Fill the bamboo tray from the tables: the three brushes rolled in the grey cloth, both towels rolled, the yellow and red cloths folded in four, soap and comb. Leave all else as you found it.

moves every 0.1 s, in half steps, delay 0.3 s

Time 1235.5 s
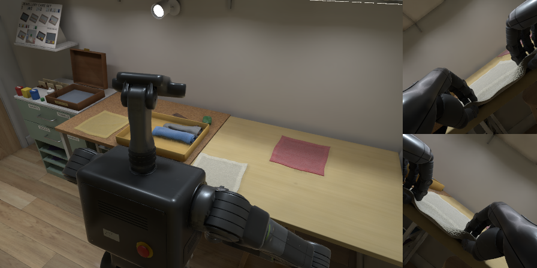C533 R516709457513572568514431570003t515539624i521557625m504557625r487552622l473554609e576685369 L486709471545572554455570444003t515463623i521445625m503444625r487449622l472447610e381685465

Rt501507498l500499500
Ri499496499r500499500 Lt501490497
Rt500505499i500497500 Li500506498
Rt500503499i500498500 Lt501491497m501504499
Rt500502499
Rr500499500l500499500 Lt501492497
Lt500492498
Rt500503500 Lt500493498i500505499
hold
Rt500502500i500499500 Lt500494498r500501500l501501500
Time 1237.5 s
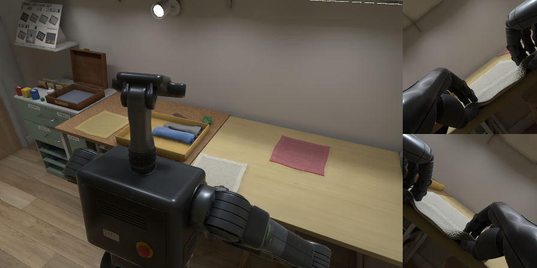C533 R516708457512575566516433573004t516537625i521557626m504555626r487549622l473551609e577683371 L486708472543575551454567442005t516465624i521445625m504445626r487451622l473449610e382684467

R506482509474500511500e516472529 L504480509474500511500
R506484509474500511500 L505482511474500511500
R505484511474500511500 L505484513474500511500
R505486513474500513500 L505486513474500513500t500498499
R505488513474500513500 L505488513474500513500
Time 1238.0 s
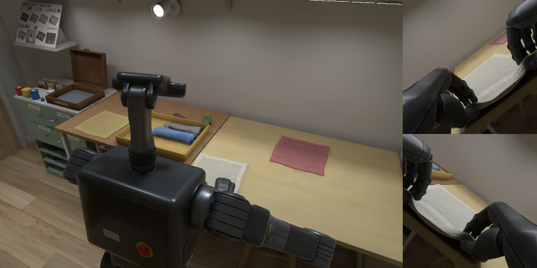C533 R518704459503588547521453586004t516537625i521557626m504555625r487549622l473551609e581677378 L487704474535588533448547429005t515465625i521445625m504445625r487451622l473450610e384678473

R507488513474500511500 L507488511474500511500
R507488511474500511500 L507488511474500511500e517472525
R505488511476500510500 L505486513474500511500e517470525
R505488513476500510500 L505488513474500513500e516472523
R506490515474500511500 L506492515476500510500e517478516
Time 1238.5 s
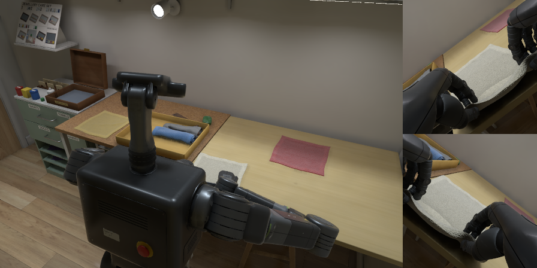C533 R519702462495596529524473593004t516536625i521557626m504555625r487549622l473551609e583672383 L488702476526596515444527422005t515466625i521446625m504445625r487451622l473450610e387674477

R508494516474500511500 L508494516476500510500e517480516
R509498518474500511500 L509498518476500510500
R511498518476500510500 L509496518476500510500
R511496518476500512500 L508498516476500510500
R508498516476500512500e497482521 L508496516476500510500
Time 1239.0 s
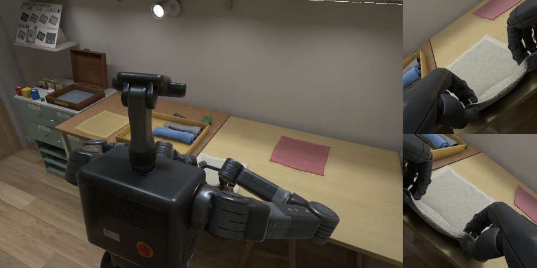C533 R521700464485599508526496597004t516536625i521557626m504555625r487549622l473551609e584667389 L489700479516598494443504418005t515466625i521446625m504446625r487451622l473450610e391668482

R508500516480500509500 L508500516478500510500
R508504514481500507500 L508502516480500509500
R508506514481500507500 L506508515482500509500
R506504515482500509500 L506506515482500509500
R506506515482500509500 L506506515482500509500
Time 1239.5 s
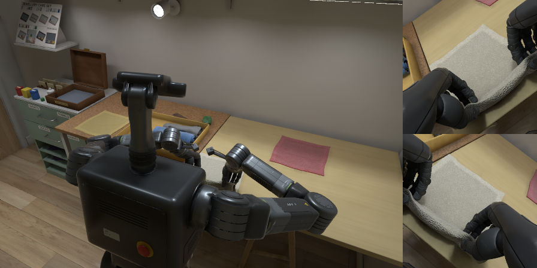C533 R523700468475596488525518595004t515537625i521557626m504555625r487549622l473551609e584663395 L492700483507596473443482420005t515466624i521446625m504446625r487451622l473450610e396664485

R505506513484500508500 L507504513483500506500
R504502509489500505500 L504502507491500504500
hold
L500498500500500500500
L499498498
